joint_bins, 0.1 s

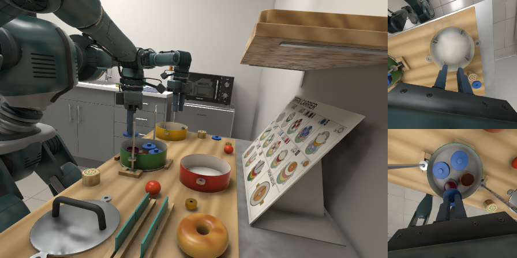R joints 113 15 -110 109 -73 70 56, 365 -5 935, 0 1 -100, 53 -85 -1, 12. L joints 102 63 -97 108 96 -92 14, 434 302 963, 1 0 -100, 50 87 0, 23. Torso joints 353. Base. Camera 650 -600 1127, -14 96 -26, 98 18 11

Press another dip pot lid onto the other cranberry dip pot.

126 127 127 127 126 126 129 1 128 128 128 128 128 128 128 54 128 128 128 128
